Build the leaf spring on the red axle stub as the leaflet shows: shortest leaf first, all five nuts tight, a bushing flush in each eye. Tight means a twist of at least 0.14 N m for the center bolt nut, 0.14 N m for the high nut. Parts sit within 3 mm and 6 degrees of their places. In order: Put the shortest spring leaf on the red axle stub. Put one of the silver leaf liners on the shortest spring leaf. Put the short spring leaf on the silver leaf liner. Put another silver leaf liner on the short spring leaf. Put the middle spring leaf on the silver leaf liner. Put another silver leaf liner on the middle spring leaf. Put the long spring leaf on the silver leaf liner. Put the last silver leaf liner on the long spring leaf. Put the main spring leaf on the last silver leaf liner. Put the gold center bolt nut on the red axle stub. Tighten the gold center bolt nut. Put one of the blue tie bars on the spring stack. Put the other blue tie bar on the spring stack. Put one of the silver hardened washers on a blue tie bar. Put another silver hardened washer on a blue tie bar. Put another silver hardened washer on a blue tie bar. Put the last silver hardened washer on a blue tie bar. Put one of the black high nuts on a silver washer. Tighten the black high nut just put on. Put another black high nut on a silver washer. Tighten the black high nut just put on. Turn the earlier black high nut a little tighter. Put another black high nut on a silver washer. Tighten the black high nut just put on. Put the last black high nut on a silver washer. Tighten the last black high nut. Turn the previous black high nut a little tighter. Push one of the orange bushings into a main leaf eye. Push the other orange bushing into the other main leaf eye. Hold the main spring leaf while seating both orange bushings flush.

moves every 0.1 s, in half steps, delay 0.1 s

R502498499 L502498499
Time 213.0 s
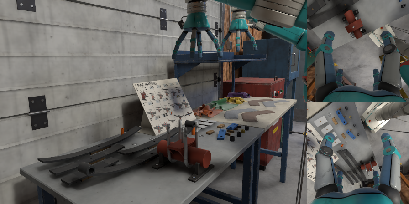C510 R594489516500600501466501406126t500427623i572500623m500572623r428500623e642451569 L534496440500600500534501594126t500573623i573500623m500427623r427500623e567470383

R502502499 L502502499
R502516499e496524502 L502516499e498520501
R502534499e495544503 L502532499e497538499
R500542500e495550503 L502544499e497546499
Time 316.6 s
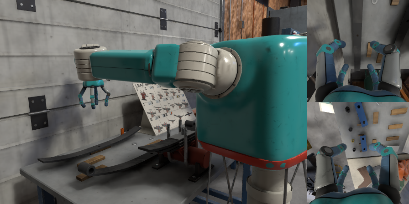C510 R605538544499600500501500600073t500457623i543500624m500543623r457500623e676485528 L437545493500600500599500510078t500546623i546500623m500454623r454500623e454500424

L501584503
L501596503500502500500
L499594502
L501578503
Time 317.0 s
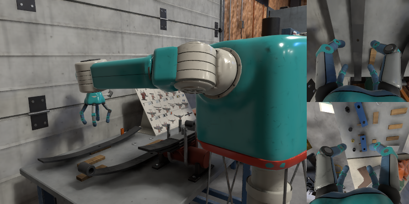C510 R605538544499600500501500600073t500457623i543500624m500543623r457500623e676485529 L436567494500600500600500509080t500547623i547500623m500453623r453500623e455512424

L499562502
L500542500
L500522500
L501508498
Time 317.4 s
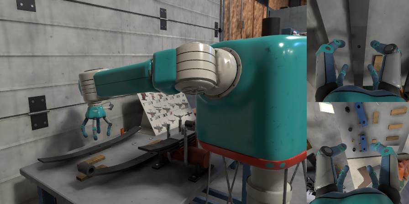C510 R605538544499600500501500600073t500457623i543500624m500543623r457500623e676485529 L436577495500600500600500509080t500547623i547500623m500453623r453500623e456516426

hold
hold
hold
hold
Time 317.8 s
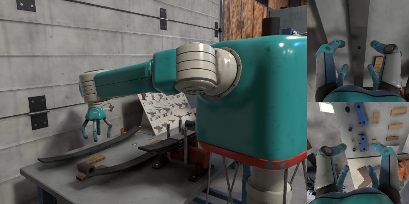C510 R605538544499600500501500600073t500457623i543500624m500543623r457500623e676485529 L436578494500600500600500509080t500547623i547500623m500453623r453500623e457517426

hold
hold
L504514500
L507534500
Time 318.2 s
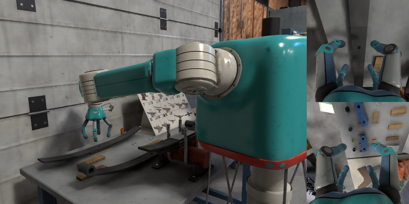C510 R605538544499600500501500600073t500457623i543500624m500543623r457500623e676485529 L436578495500600500600500509080t500547623i547500623m500453623r453500623e457517426

L506546497
L504544498
L503534499
L501520498
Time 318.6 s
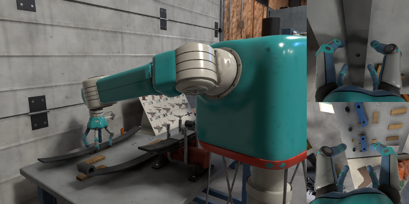C510 R605538544499600500501500600073t500457623i543500624m500543623r457500623e676485529 L437588494500600500600500509080t500547623i547500623m500453623r453500623e458522426

L501508498
L501500498
hold
hold
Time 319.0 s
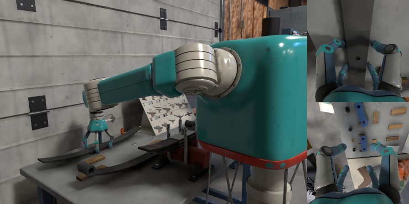C510 R605538544499600500501500600073t500457623i543500624m500543623r457500623e676485529 L437591494500600500600500509080t500547623i547500623m500453623r453500623e459523427

hold
L501500498
L501504498
L500506500
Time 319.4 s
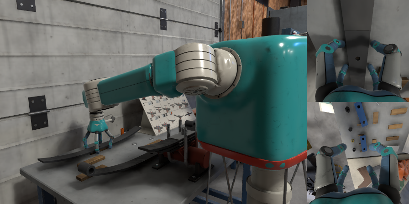C510 R605538544499600500501500600073t500457623i543500624m500543623r457500623e676485529 L437592494500600500600500509080t500547623i547500623m500453623r453500623e459524427

L500506500
L501496498
hold
hold
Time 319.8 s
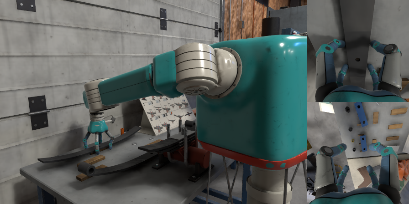C510 R605538544499600500501500600073t500457623i543500624m500543623r457500623e676485529 L437592494500600500600500509080t500547623i547500623m500453623r453500623e459524427

hold
hold
hold
L502490501
L500484500
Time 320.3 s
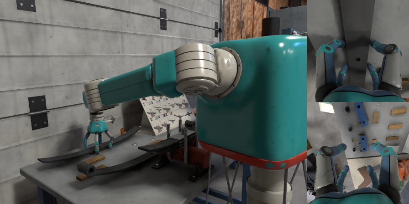C510 R605538544499600500501500600073t500457623i543500624m500543623r457500623e676485529 L437592494500600500600500509080t500547623i547500623m500453623r453500623e459524427

L501486498
hold
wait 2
Lt500495500i495500500m500505500r505500500
hold
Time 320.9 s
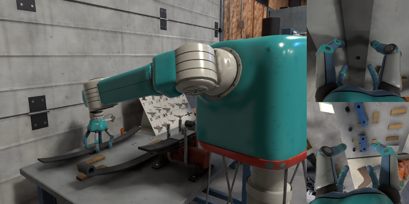C510 R605538544499600500501500600073t500457623i543500624m500543623r457500623e676485529 L437590494500600500600500509080t500546623i547500623m500453623r453500623e459523427

Lt500495500i495500500m500505500r505500500
Lt500495500i495500500m500505500r505500500
Lt500495500i495500500m500505500r505500500
Lt500495500i495500500m500505500r505500500
Lt500498500i499500500m500505500r505500500
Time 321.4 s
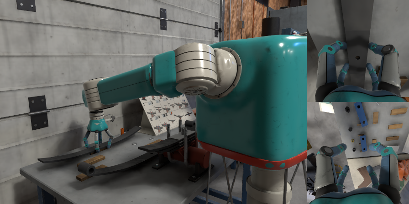C510 R605538544499600500501500600073t500457623i543500624m500543623r457500623e676485529 L437590494500600500600500509066t500539623i540500623m500460623r461500623e459523427

Lt500496499i494500499m500506499r506500499
Lt500486496i479500494m500520494r520500495
Lt500476492i466500487m500533487r532500488
Lt500474491i464500485m500536485r535500485
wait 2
L500490500
L500486500
L500476500
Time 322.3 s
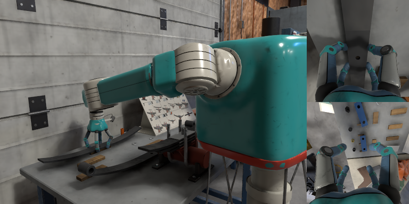C510 R605538544499600500501500600073t500457623i543500624m500543623r457500623e676485529 L437590494501600499600500509059t500535623i537500622m500464622r464500623e459523427

L505466496
L524464482
L544462463
L559470449
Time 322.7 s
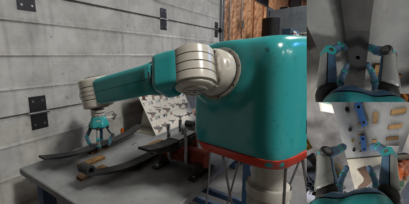C510 R605538544500600500501500600073t500457623i543500624m500543623r457500623e676485529 L441587492500600499600500509059t500535623i537500622m500464622r465500623e456522423

L569480443
L574490439
L575488442
L579488451
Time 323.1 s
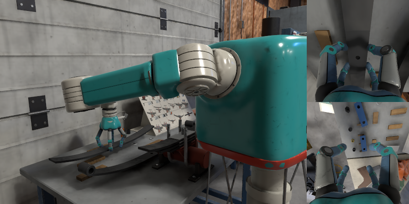C510 R604538544500600500501500600073t500457623i543500624m500543623r457500623e676485529 L458585478500600500600500509058t500535623i536500622m500464622r465500623e448521407

L585488468
L582490506
L576490541
L572488564
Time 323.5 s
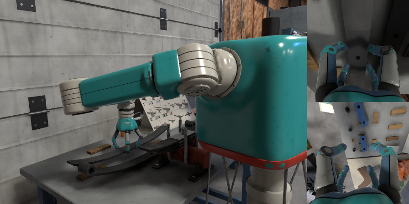C510 R605538544499600500501500600073t500457623i543500624m500543623r457500623e676485529 L473585476500600500600500509058t500535623i536500622m500464622r465500623e449522407

L566488570
L563488571
L561488570
L559490566500500500500
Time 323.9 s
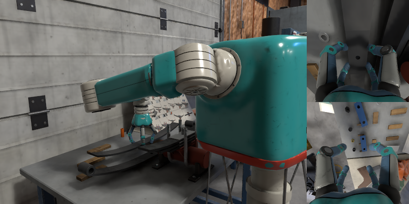C510 R605538544500600500501500600073t500457623i543500624m500543623r457500623e676485529 L487585492500600500600500509058t500535623i536500622m500464622r465500623e457524424

L555492561
L544498548
L532504532
L516506516
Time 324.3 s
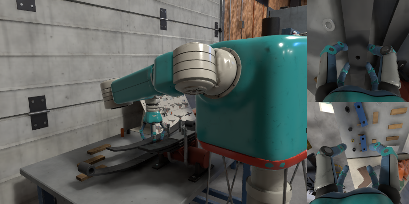C510 R605538544499600500501500600073t500457623i543500624m500543623r457500623e676485529 L498587505500600499600500509058t500535623i536500622m500464622r465500623e471525439

L507504504
L501498498
hold
hold
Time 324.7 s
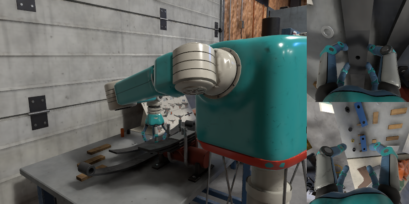C510 R605538544499600500501500600073t500457623i543500624m500543623r457500623e676485529 L499589506500600499600500509058t500535623i536500622m500464622r465500623e472526440

hold
L502490497
L502494497
L501498498
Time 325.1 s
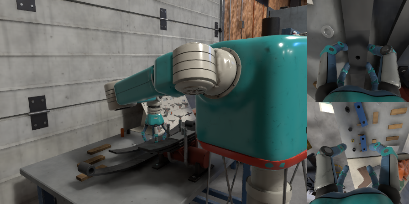C510 R605538544499600500501500600073t500457623i543500624m500543623r457500623e676485529 L499589506500600499600500509058t500535623i536500622m500464622r465500623e472526440

L503498499
L503498499
L501500498
L501490498
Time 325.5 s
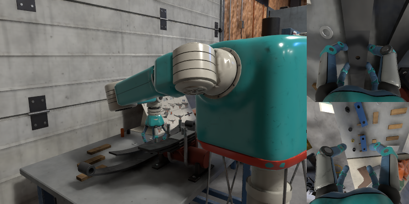C510 R605538544499600500501500600073t500457623i543500624m500543623r457500623e676485529 L499590506500600500600500509058t500535623i536500622m500464622r465500623e472527440

hold
L501490498
hold
hold
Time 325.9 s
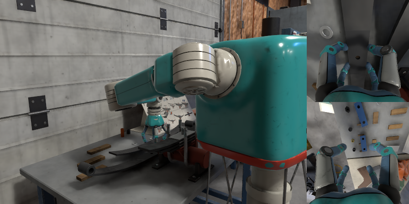C510 R605538544499600500501500600073t500457623i543500624m500543623r457500623e676485529 L499590506500600499600500509058t500535623i536500622m500464622r465500623e472527440

hold
Rt500496500i504500500m500504500r495500500 L501496498t500481494i473500491m501526491r527500490
Rt500494500i506500500m500506500r494500500 Lt500494498i490500498m500510498r510500498
Rt500495500m500505500 Lt500501500i501500500m500499500r499500500
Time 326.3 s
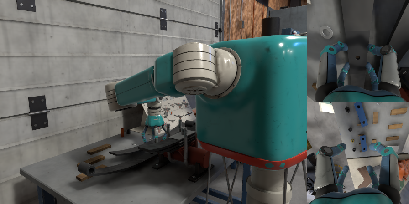C510 R605538544499600500501500600076t500455623i545500624m500545623r455500623e676485529 L499590506500600500600500509059t500535623i537500623m500463623r464500623e472527440

Lt500502500i502500500m500498500r498500500
Lt500503500i503500500m500497500r497500500
Lt500503500i503500500m500497500r497500500
Lt500509500i508500500m500492500r491500500
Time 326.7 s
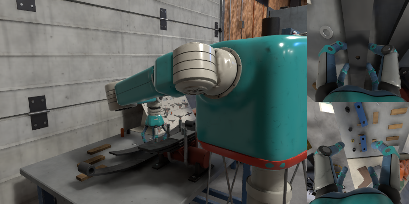C510 R605538544499600500501500600084t500451623i549500624m500548623r452500623e676485529 L499590506500600500600500509067t500540623i540500623m500460623r460500623e472527440

Li509500500m500491500r491500500
Lt500505500i505500500m500495500r494500500
Lr498500500
hold
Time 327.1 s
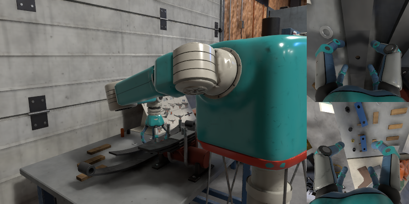C510 R605538544499600500501500600084t500451623i549500624m500548623r452500623e676485529 L499590506500600500600500509081t500547623i547500623m500453623r453500623e472527440

hold
L499496497
L494496490
L488496484
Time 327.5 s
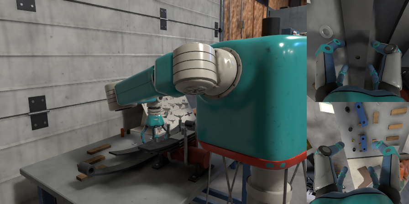C510 R605538544499600500501500600084t500451623i549500624m500548623r452500623e676485529 L499590506500600499600500509081t500547623i547500623m500453623r453500623e472527440

L484496479
L486496480
L489494487
R498498499500504500500 L493494492
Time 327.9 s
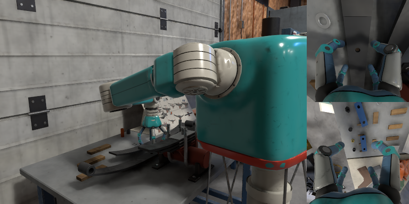C510 R605538544499600500501500600084t500451623i549500624m500548623r452500623e676485529 L495590502500600500600500509081t500547623i547500623m500453623r453500623e468527436

R483502497500518500500 L496496495
R464510495501538498500
R437518494504562498500
R417526492505582499500
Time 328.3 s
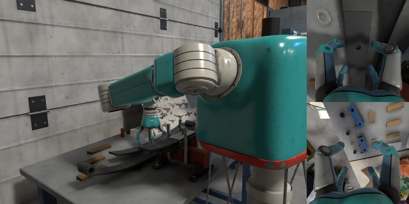C510 R599540544500600501522499598084t500451623i549500624m500548623r452500623e672487531 L494590501500600500600500509081t500547623i547500623m500453623r453500623e467527435

R408528491505592499500
R408530491504596500500e404520535
R408528491506596501500e400512526
R408528491508596502500e400514519
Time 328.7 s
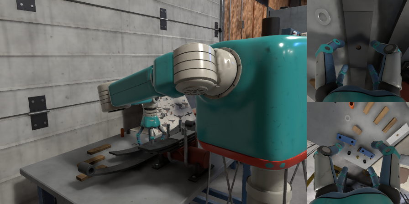C510 R578547542503600503580495560084t500451623i549500624m500548623r452500623e652492541 L494590501500600499600500509081t500547623i547500623m500453623r453500623e467527435

R406530490508596502500e396520512
R406530490508596502500e400524505
R406530490510596503500
R408530491511594504500
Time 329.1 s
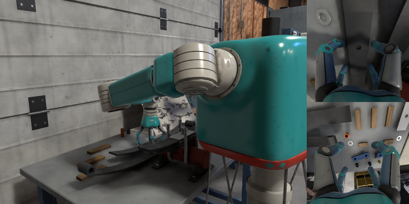C510 R557555541506600506599495491084t500451623i549500624m500548623r452500623e629496543 L494590501500600499600500509081t500547623i547500623m500453623r453500623e467527435

R408530491511594504500
R408530491511596504500
R413536491512594507500
R422542492514592508500
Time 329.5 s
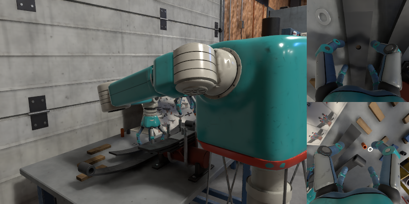C510 R537562539509599510568501427084t500451623i549500624m500548623r452500623e607501539 L494590501500600499600500509081t500547623i547500623m500453623r453500623e467527435

R447548493512580507500
R471552495510564506500
R485542498507546504500
R492524498505528503500
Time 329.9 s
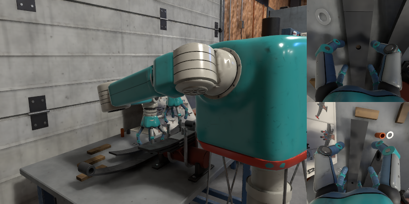C510 R526573538511599512519510402084t500451623i549500624m500548623r452500623e593508532 L494590501500600499600500509081t500547623i547500623m500453623r453500623e467527435

R497508498503512502500
R501500498
hold
hold
hold
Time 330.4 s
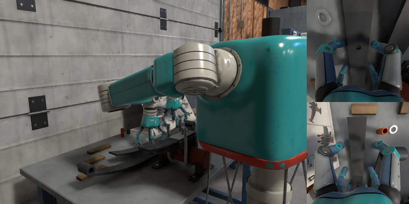C510 R525576538511599513510512401084t500451623i549500624m500548623r452500623e591510531 L494590501500600499600500509081t500547623i547500623m500453623r453500623e467527435

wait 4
L503498499
hold
L501498498
hold
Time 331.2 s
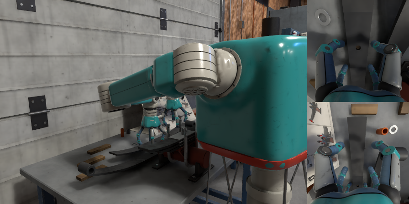C510 R525576538511599513510512401084t500451623i549500624m500548623r452500623e591510531 L494590501500600499600500509081t500547623i547500623m500453623r453500623e467527436

hold
R502514501
R505530503
R507538504499498502500
R504536505
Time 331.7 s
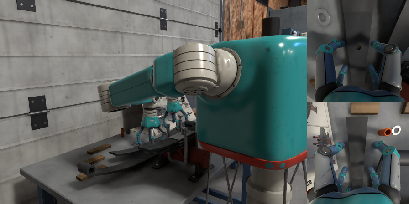C510 R526582539511599513511512401084t500451623i549500624m500548623r452500623e591514531 L494590501500600499600500509081t500547623i547500623m500453623r453500623e467527435

R505528503500498500500
R503520502
R503510499
hold
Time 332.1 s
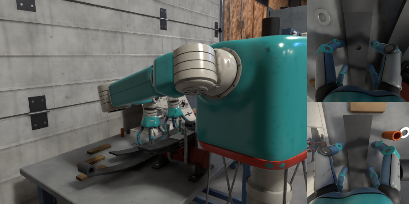C510 R526587540511599513511512401084t500451623i549500624m500548623r452500623e591516530 L494590501500600499600500509081t500547623i547500623m500453623r453500623e467527435

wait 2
Rt500505500i496500500m500495500r505500500 Lt500495500i495500500m500505500r505500500
hold
Rt500505500i496500500m500495500r505500500 Lt500495500i495500500m500505500r505500500
Rt500505500i496500500m500495500r505500500 Lt500495500i495500500m500505500r505500500
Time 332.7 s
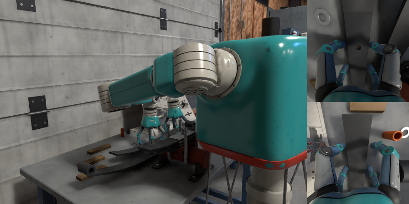C510 R526587540511599513512512401074t500456623i545500624m500544623r456500623e591517530 L494590501500600499600500509071t500541623i543500623m500458623r458500623e467527435

Rt500505500i495500500m500495500r505500500 Lt500495500i495500500m500505500r505500500
Rt500505500m500495500r505500500 Lt500495500i495500500m500505500r505500500
Rt500499500i495500500m500495500r499500500 Lt500501500i495500500m500505500r505500500
Rt500499500i495500500m500495500r499500500 Lt500499500i499500500m500501500r501500500
Ri494500500m500495500 Lt500489498i486500497m500514497r514500497
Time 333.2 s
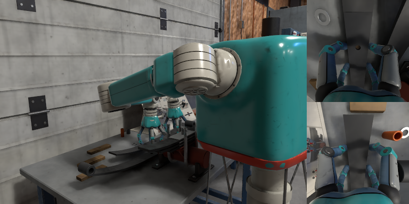C510 R526587540511599513512512401066t500459623i540500624m500539623r459500623e591517530 L494590501500600499600500509065t500540623i539500623m500461623r461500623e467527435

Ri494500500m500500499 Lt500478494i473500491m500527491r528500491
Rt500506499i492500498m500493498r508500499 Lt500473490i464500485m500536485r537500484
Rt500515497i480500494m500480494r522500495 Lr535500485
Rt500523493i469500487m500469488r533500489
Rt500523493i467500486m500468487r533500488
Lt500476491
Rt500522493i469500487
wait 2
R500492500 L501492498
R500486500 L501488498
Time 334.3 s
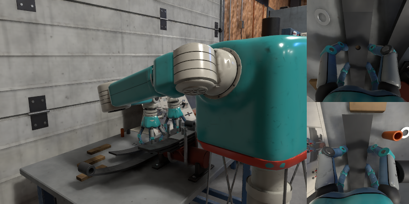C510 R527587540510599513512512401058t500462623i535500623m500534622r462500623e592517530 L495590501500600499600500509059t500536623i536500622m500464622r464500623e467527435

R501480498 L501480498
R501474498 L501470498
R501456498 L501450498
R501436498 L501426498
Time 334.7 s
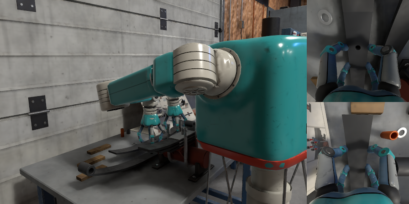C510 R526583540511599513512512401058t500463623i535500623m500534622r462500623e592515531 L494587501500600499600500509059t500536623i536500622m500464622r464500623e466526435

R503414499 L503406499
R503402499 L503396499
R501398498 L501392498
R501402498 L502396497
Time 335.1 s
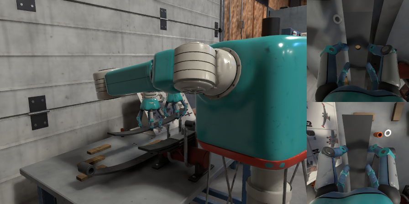C510 R526565540510599513512512401058t500463623i535500623m500534622r462500623e593506533 L494568501500600500600500509059t500536623i536500622m500464622r464500623e464517436

R501406498 L501400498
R501412498 L501406498
R503426499 L502420497
R503442499 L502436497
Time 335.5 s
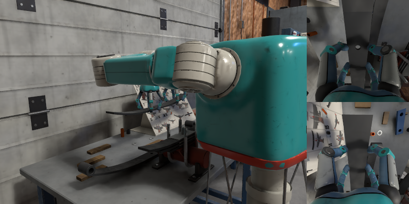C510 R526545540510599513512512401058t500463623i535500623m500534622r462500623e594495532 L494549501500600500600500509059t500536623i536500622m500464622r464500623e464506437

R503460499 L503456499
R501474498 L501470498
R501486498 L502482497
hold
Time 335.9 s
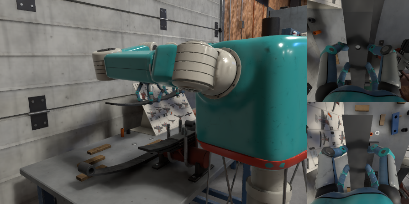C510 R526538540511599513512511401058t500463623i535500623m500534622r462500623e593491532 L494542502500600499600500510059t500536623i536500622m500464622r464500623e464501437

hold
B500500501
B500500510
B500500526
R500494496 L500490496 B500501543
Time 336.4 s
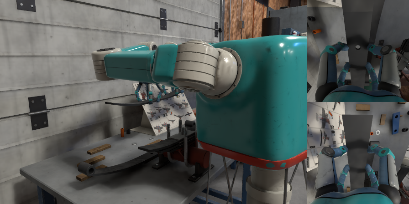C510 R524538539510599513514511402058t500463623i535500623m500534622r462500623e592490532 L493542500500600499599500512059t500536623i536500622m500464622r464500623e464501436

R499494494 L500490493 B500502554
R499496497500500500500 B500504559
R500496500 B501507557
Rm501470488r532501488 L501490498 B501509548
